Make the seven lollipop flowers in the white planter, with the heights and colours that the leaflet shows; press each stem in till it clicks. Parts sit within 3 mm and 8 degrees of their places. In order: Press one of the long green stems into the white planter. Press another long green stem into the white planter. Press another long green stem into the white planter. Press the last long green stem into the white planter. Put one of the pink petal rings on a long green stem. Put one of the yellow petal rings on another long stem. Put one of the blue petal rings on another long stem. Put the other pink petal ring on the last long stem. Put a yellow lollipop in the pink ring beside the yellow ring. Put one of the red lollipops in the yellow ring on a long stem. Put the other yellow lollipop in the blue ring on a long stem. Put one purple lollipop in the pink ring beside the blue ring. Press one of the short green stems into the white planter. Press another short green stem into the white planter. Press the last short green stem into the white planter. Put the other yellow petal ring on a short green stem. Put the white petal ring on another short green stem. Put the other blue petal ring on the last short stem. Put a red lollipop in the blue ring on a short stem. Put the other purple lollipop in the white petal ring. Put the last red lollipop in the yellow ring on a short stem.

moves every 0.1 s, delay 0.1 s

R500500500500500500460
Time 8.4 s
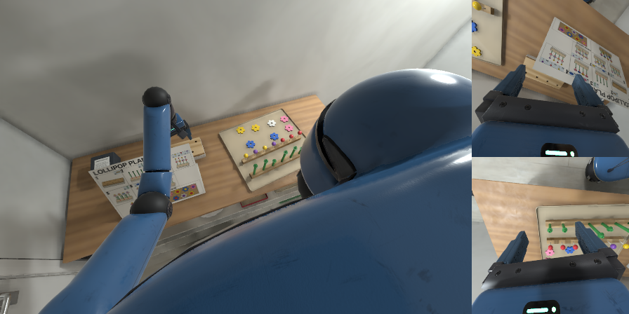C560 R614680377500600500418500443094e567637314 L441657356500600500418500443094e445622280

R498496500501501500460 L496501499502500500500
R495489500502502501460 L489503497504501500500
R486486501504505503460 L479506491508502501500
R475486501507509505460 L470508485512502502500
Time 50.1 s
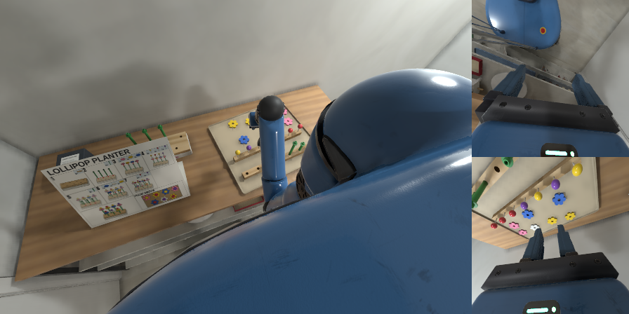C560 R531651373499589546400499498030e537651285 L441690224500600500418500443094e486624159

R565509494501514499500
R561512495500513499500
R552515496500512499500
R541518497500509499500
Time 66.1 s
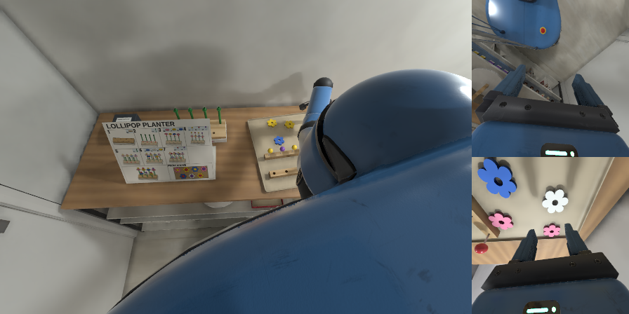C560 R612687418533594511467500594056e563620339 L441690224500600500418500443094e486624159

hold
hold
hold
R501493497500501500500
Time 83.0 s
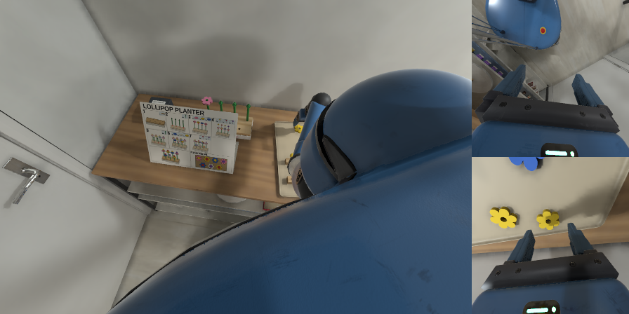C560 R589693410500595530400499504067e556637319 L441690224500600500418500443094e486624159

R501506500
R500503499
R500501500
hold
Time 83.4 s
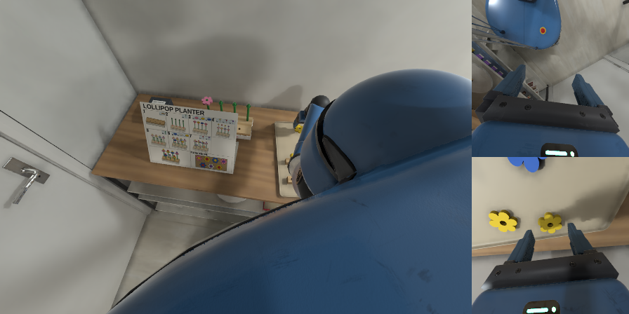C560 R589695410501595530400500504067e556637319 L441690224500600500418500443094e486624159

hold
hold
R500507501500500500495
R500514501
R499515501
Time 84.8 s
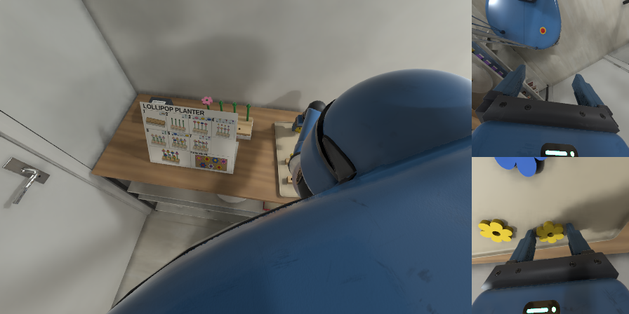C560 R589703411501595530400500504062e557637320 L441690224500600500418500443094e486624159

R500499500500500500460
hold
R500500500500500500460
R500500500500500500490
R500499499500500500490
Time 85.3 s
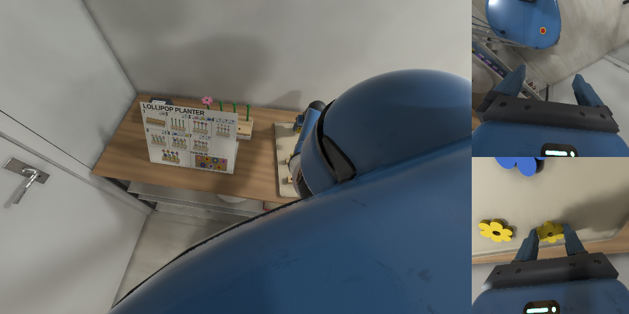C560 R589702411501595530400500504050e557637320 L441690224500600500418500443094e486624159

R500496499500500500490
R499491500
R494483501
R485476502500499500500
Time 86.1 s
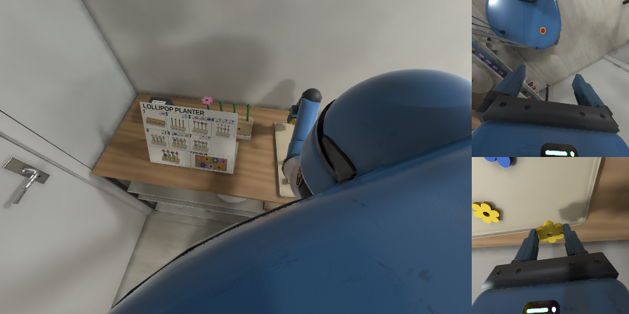C560 R572683413500595531400501499050e550639319 L441690224500600500418500443094e486624159

R441463507499494501500
R440464508500494500500
R440466508500494500500
R439466508500494501500
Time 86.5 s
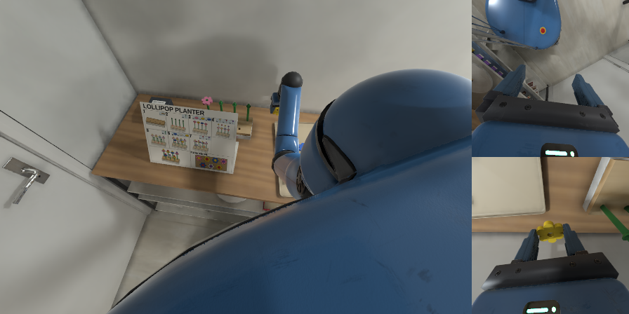C560 R546668416498595530400501490050e541637323 L441690224500600500418500443094e486624159

R439468508500493501500
R438470507500493500500
R437473507500492500500
R435476507500492501500
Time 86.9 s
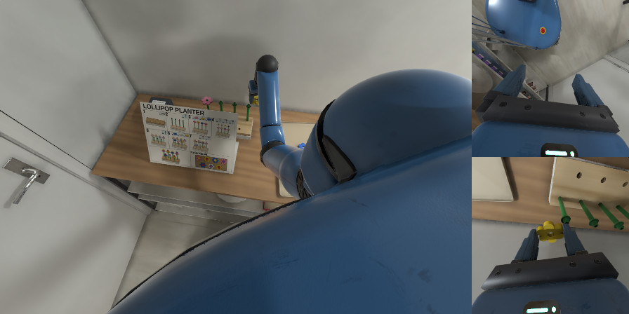C560 R518654419495595530402501479050e530632330 L441690224500600500418500443094e486624159

R435481506500492501500
R437485506500492500500
R445495506500493500500
R455505505500494501500
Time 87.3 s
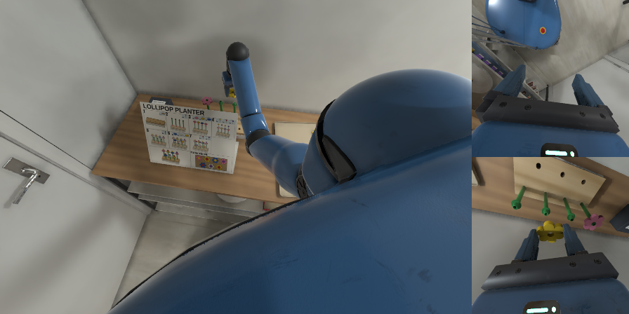C560 R492649422491596528405501469050e518625336 L441690224500600500418500443094e486624159

R470513503500496501500
R484516501
R494513500501499501500
R499509500
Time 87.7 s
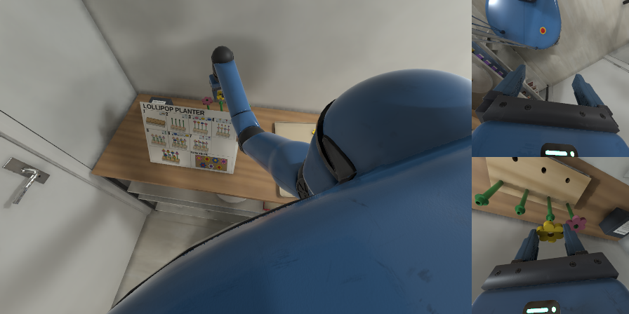C560 R482655423489595528406500465050e515624335 L441690224500600500418500443094e486624158

R501506500500500500500
R501504500
R500502500
hold
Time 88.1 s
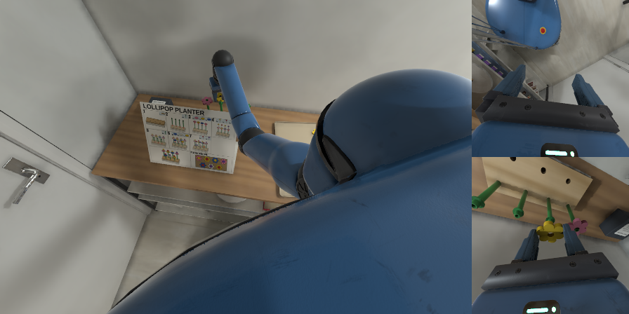C560 R483657423489595528406500465050e515625335 L441690224500600500418500443094e486624159

R500501499
hold
hold
hold
R500505500
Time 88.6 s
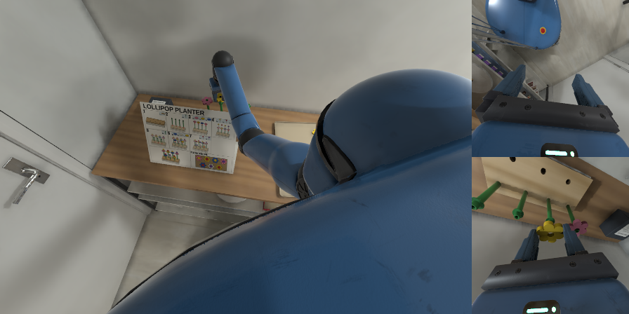C560 R482657423489595528406500465050e515625335 L441690224500600500418500443094e486624159

R499511499
R499512499
R500508500
R500506500
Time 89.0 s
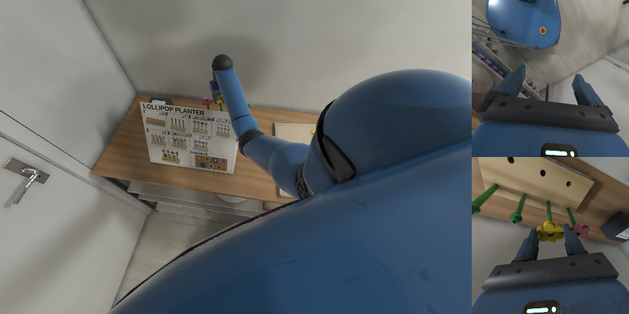C560 R482661423489595528406500465050e515626334 L441690224500600500418500443094e486624159

R500506500
R500508499
R500511498
R501512498
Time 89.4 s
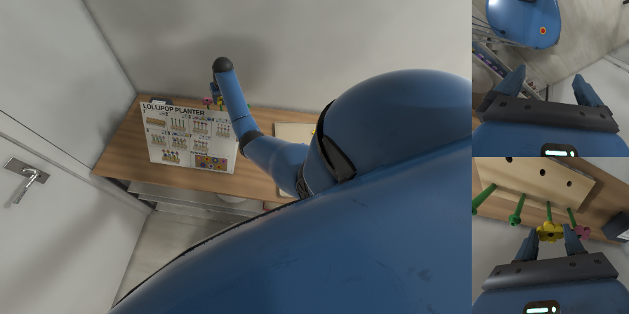C560 R482662423489595530406500465050e515627334 L441690224500600500418500443094e486624159

hold
hold
hold
R501503500
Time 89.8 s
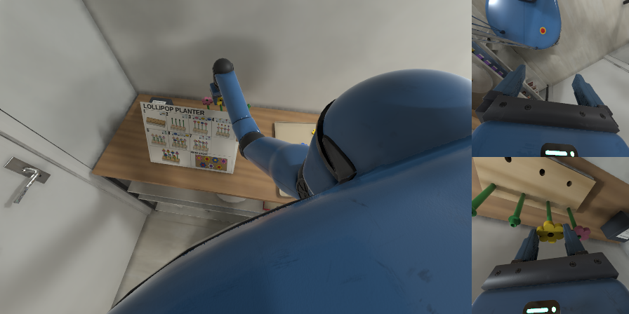C560 R482662424489595530406500465050e515627334 L441690225500600500418500443094e486624159

R501494500
R501487502
R501482502
R500487500
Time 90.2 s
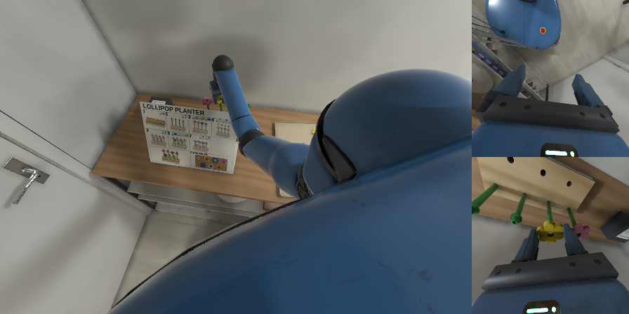C561 R483659423489595528406500465050e515625334 L441690224500600500418500443094e486624158

hold
hold
hold
hold
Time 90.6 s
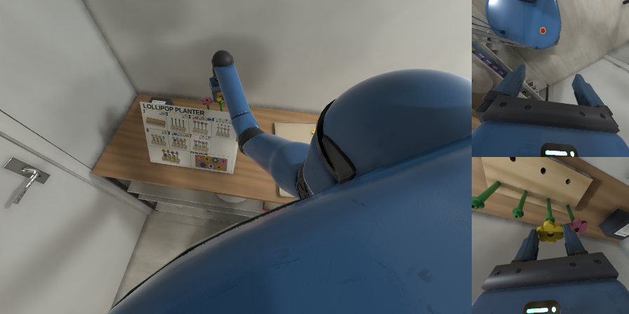C560 R482657423489595528406500465050e515625335 L441690224500600500418500443094e486624159

hold
R500506498
R500512497
R499512498
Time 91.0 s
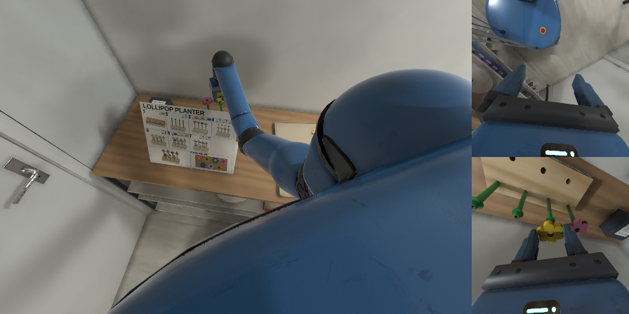C560 R482659423489595528406500465050e515626334 L441690224500600500418500443094e486624159

R499508500
R500506501
R500507500
R500508500
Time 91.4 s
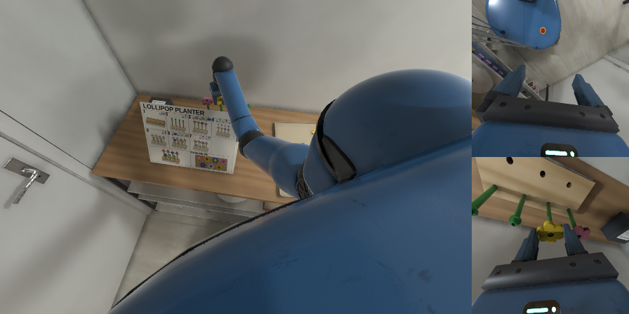C560 R482662423489595528406500465050e515626333 L441690224500600500418500443094e486624159

R500508499
R501505499
hold
R500501500
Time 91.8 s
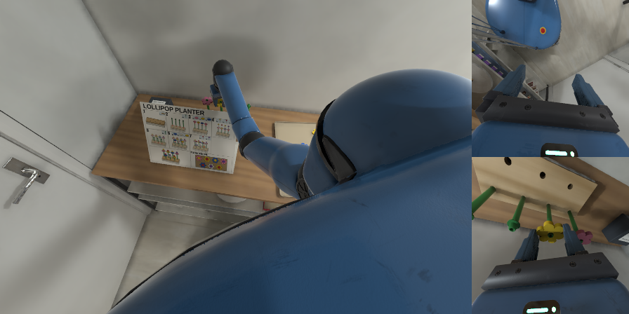C560 R482665423489595528406500465050e516627333 L441690224500600500418500443094e486624159

hold
R500501500500500500518
hold
hold
hold
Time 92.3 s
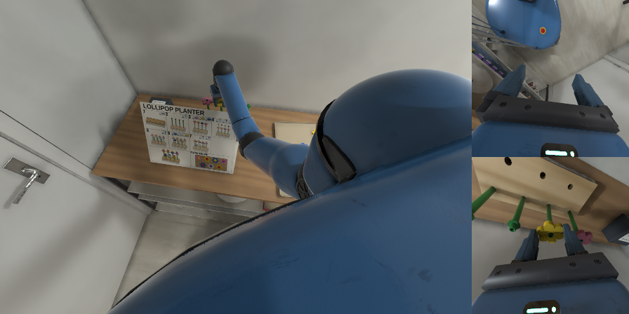C560 R482665422489595528406500465050e516627333 L441690224500600500418500443094e486624159

R500500501
hold
R500498500
R500493500
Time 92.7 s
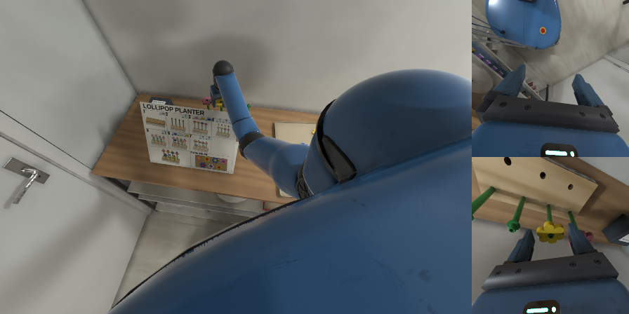C560 R482665423489595528406500465068e516627333 L441690224500600500418500443094e486624159

R501488500
R508481498500504500500
R517477495500508500500
R530478492501514500500
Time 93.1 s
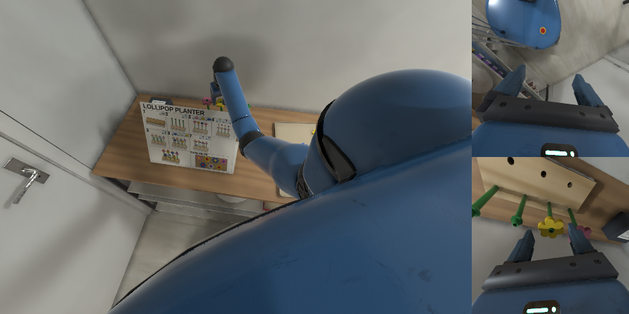C560 R485659422490595529405500469068e517627333 L441690224500600500418500443094e486624158

R542480490501520500500
R548484488501523500500
R550490486502525500500
R550495485502525500500
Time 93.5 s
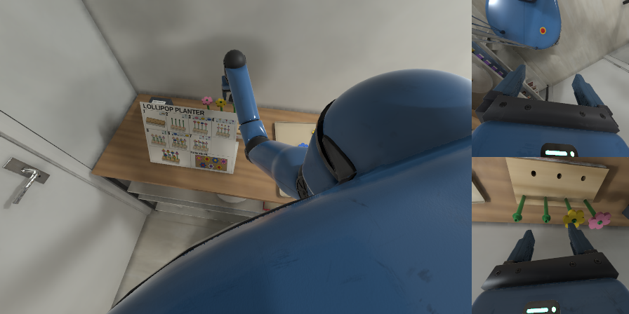C560 R503651417499595533400500498068e523633328 L441690224500600500418500443094e486624159

R550498485501525500500
R550502485501526499500
R549505484501526499500
R548507483500526499500
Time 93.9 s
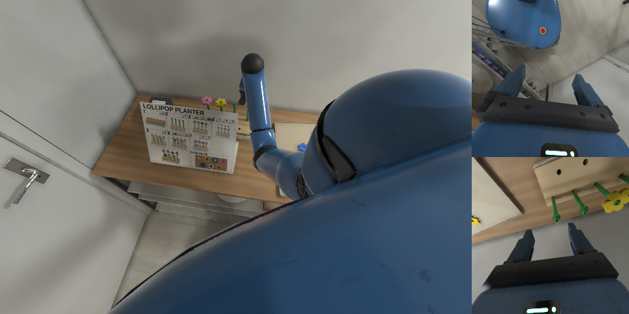C560 R525651410512594533407499536068e530637323 L441690224500600500418500443094e486624159

R547509483500526499500
R547510483501525499500
R547511482501525499500
R548512482500525499500
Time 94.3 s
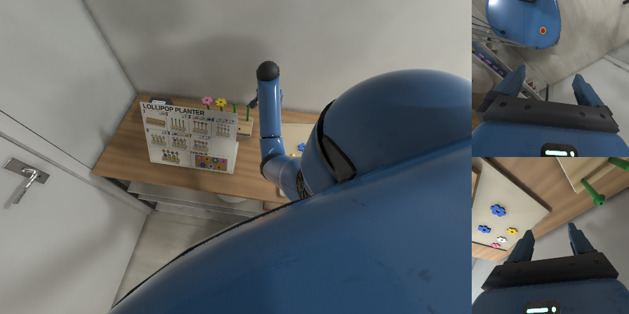C560 R545655403524593527427499569068e535641317 L441690224500600500418500443094e486624159

R548514482500525499500
R549515482500525499500
R550517482500525499500
R551518482500525499500
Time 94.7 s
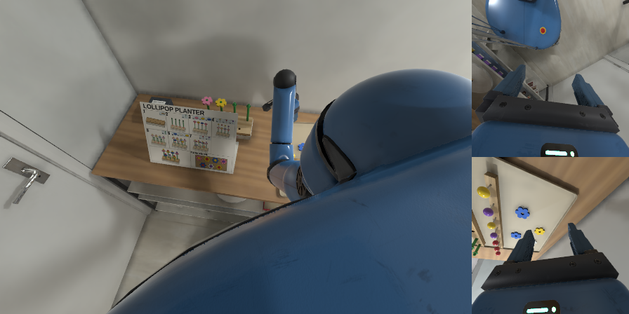C560 R567661395533593515459500591068e542642314 L441690224500600500418500443094e486624159

R553519481500525498500
R556521481500525498500
R557523481500525498500
R558525481500524498500
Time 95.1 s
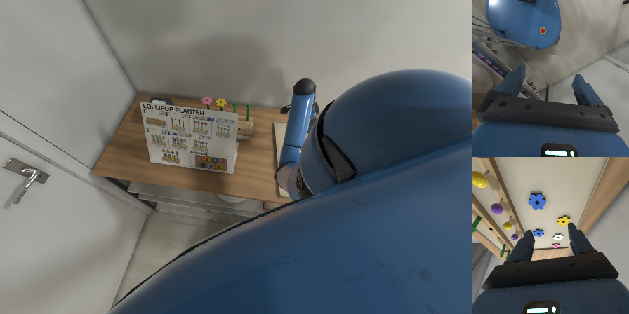C560 R591670386538592501496500600068e549642313 L441690224500600500418500443094e486624159

R558526482500523498500
R556526483500522498500
R552526484500520498500
R544525487500516498500
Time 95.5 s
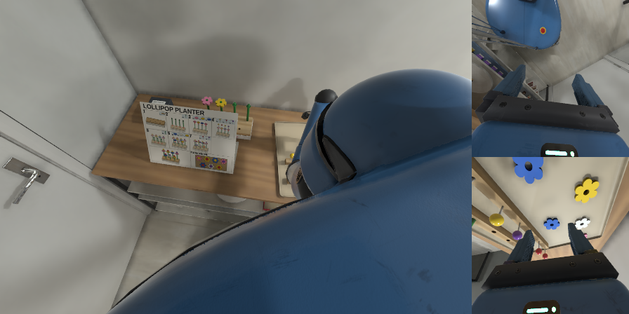C560 R616682378539591487531500595068e559639315 L441690224500600500418500443094e486624159

R535522490500513499500
R524518494500509499500
R515515497500505499500
R506511499
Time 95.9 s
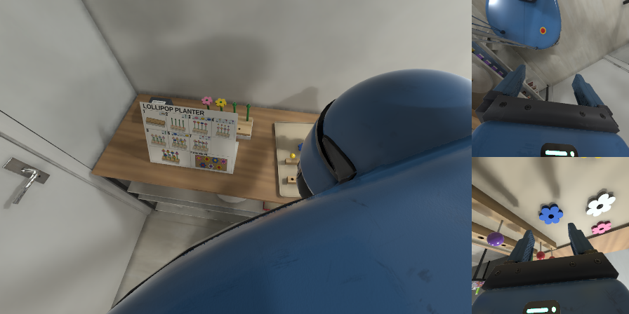C560 R629692374537591480548500588068e565635319 L441690224500600500418500443094e486624159

R501506500
R500503500501500500500
hold
hold
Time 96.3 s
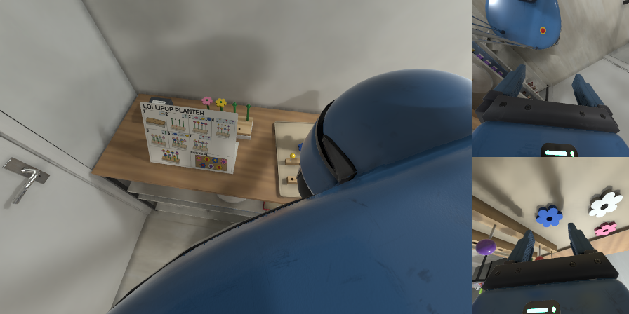C560 R631695374537591480548500587068e566635319 L441690224500600500418500443094e486624159

R500500501
hold
hold
hold
R500507501
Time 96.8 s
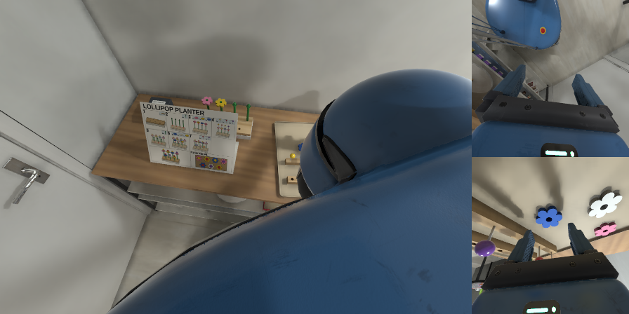C560 R631695374537591480548500588068e566635319 L441690224500600500418500443094e486624159

R500514502
R500515502
R500513501
R500509500
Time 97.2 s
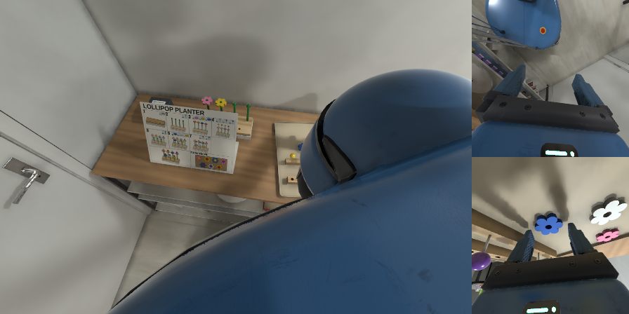C560 R631701375537591480548500587068e566633320 L441690224500600500418500443094e486624159

R500505500
hold
hold
hold
hold
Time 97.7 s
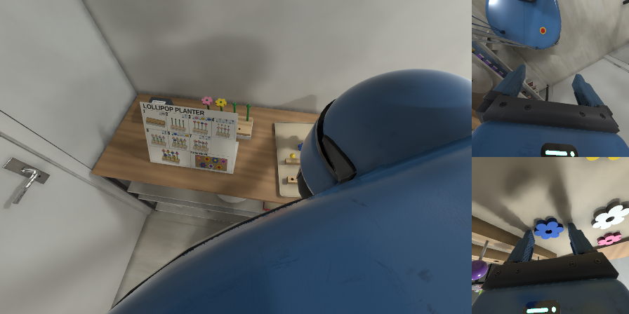C560 R631702375537591480548500588068e567633320 L441690224500600500418500443094e486624159

R500500500500500500460
R500500500500500500460
R500500500500500500460
R500499500500500500460
R500499500500500500490
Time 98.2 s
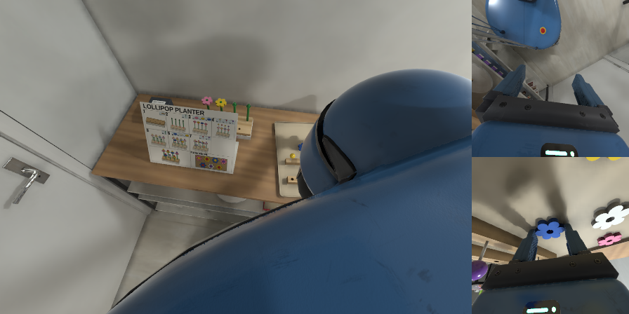C560 R631702375537591480548500587055e567633320 L441690224500600500418500443094e486624159

R499500500500500500490
R499498500500500500490
R500493500
R497486501500499500500
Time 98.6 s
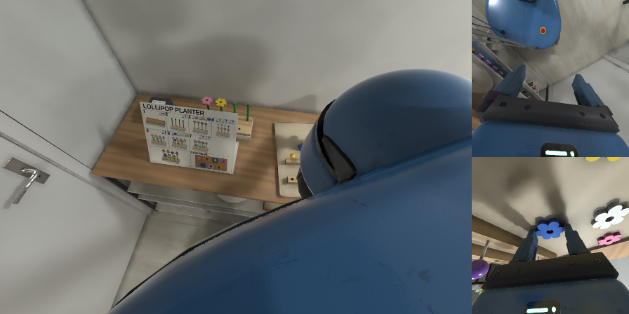C560 R631701375537591480548500588055e566633320 L441690224500600500418500443094e486624159

R492479502500496500500
R482472505500491500500
R469465510500485501500
R459462513500480501500
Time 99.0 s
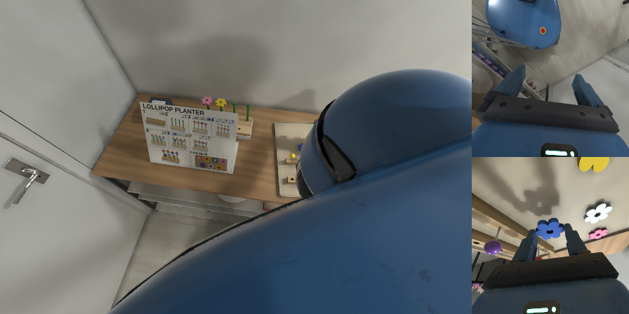C560 R622689377539591486536499593055e560638316 L441690224500600500418500443094e485624159

R452461515500476501500
R449463517499474502500
R449465517499474502500
R451468517499474502500
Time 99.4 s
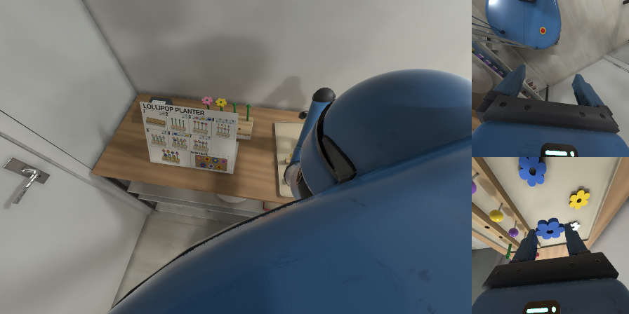C560 R604674384540592499504499600055e553642313 L441690224500600500418500443094e486624159

R452470517499474501500
R452472517500474501500
R454475517500474501500
R456477517500473500500
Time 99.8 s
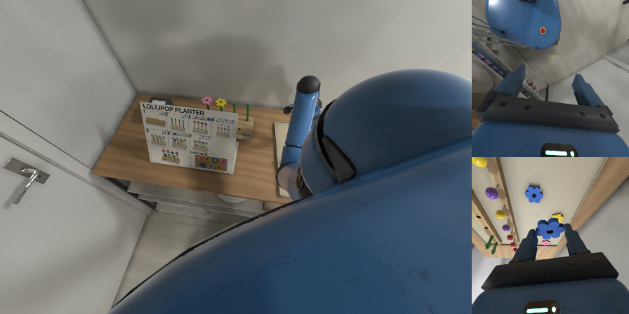C560 R581660392535592516460500592055e545643313 L441690224500600500418500443094e486624159

R457479517500473500500
R459481516500474500500
R460483516500474500500
R461486516500474500500
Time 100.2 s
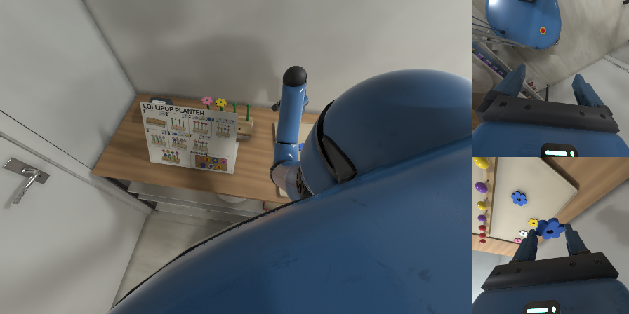C560 R562652399527592528427500569055e541642316 L441690224500600500418500443094e486624159

R462487515500474500500
R463489515501474500500
R464490515501474500500
R465492514501474500500
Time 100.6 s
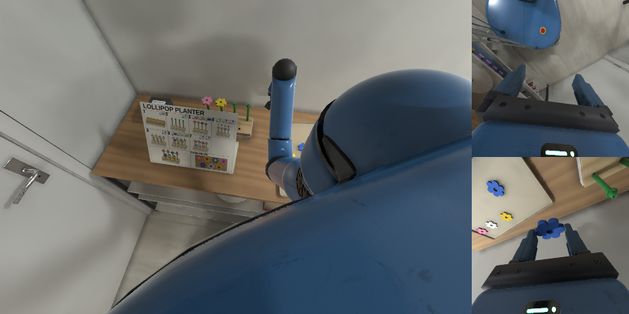C560 R546647406515592537406501535055e537640319 L441690224500600500418500443094e486624159

R465494514501474501500
R465495514501474501500
R466496513501474500500
R466497512501474500500
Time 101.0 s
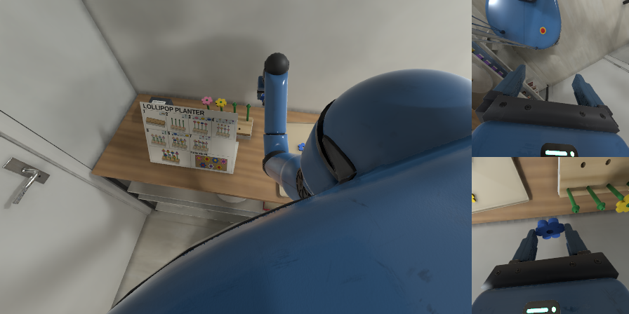C560 R531645412499591541400500496055e535638323 L441690224500600500418500443094e486624159

R465498513501474500500
R466501512500474500500
R465502512500474501500
R465504511501475501500
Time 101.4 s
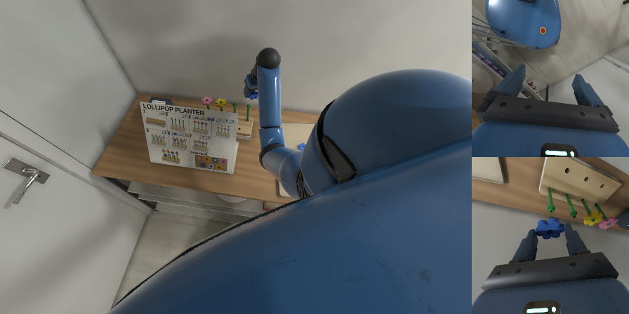C560 R515645417482591537410500457055e532634328 L441690224500600500418500443094e486624159

R466506511501475501500
R469509510501477501500
R474511508500481500500
R481514506500486500500
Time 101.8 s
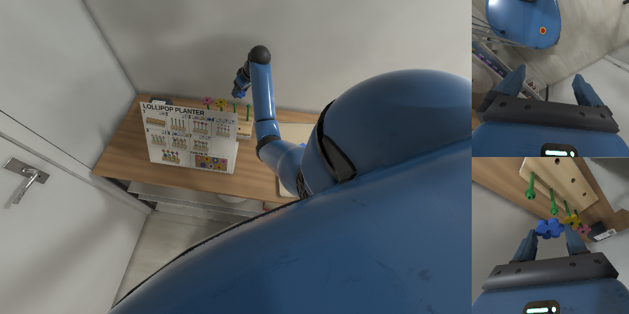C560 R502649422470591530430500429055e529630333 L441690224500600500418500443094e486624159

R487516503500490500500
R493514502501495500500
R498510500
R501507499500500500500
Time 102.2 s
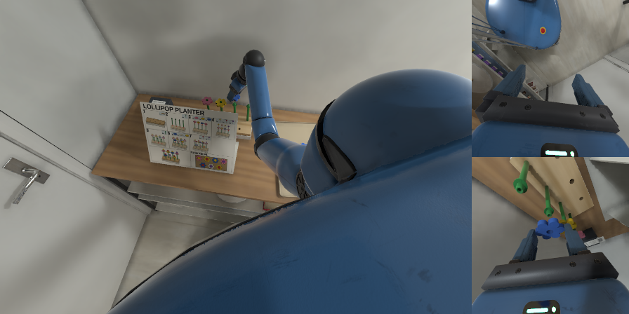C560 R498655423468591527437501423055e528630333 L441690224500600500418500443094e486624158

R501505500
R500504500
hold
hold
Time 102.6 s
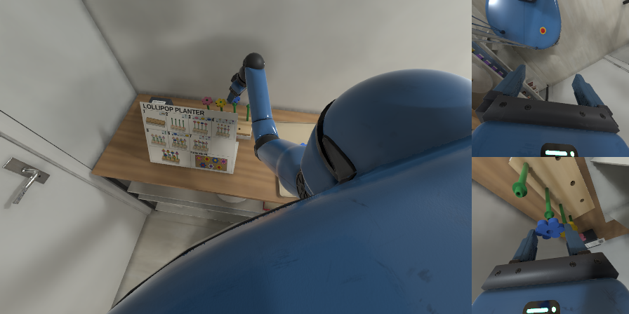C560 R498657423468591527437500423055e528630332 L441690224500600500418500443094e486624159

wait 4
R500507499
R500513498
R500512498
R500508500
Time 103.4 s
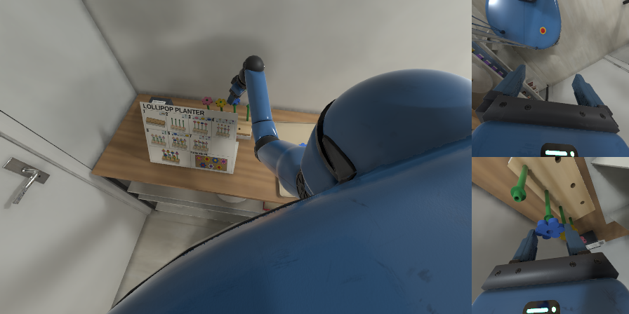C560 R498660422468591527437500423055e528631331 L441690224500600500418500443094e486624159

R501507500
R501507500
R500507499
R500508499
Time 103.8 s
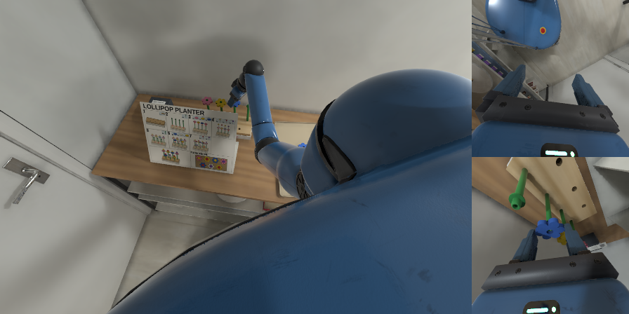C560 R498663422468591527437500423055e529632330 L441690224500600500418500443094e486624159

R500506499
hold
hold
hold
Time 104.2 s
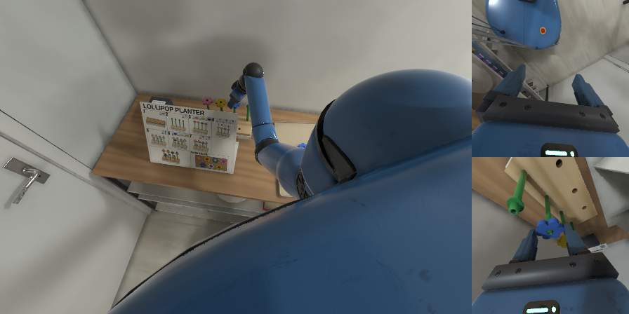C560 R498665422467591527437500423055e529633330 L441690224500600500418500443094e486624159

R500502501500500500512
hold
hold
hold
R500499500
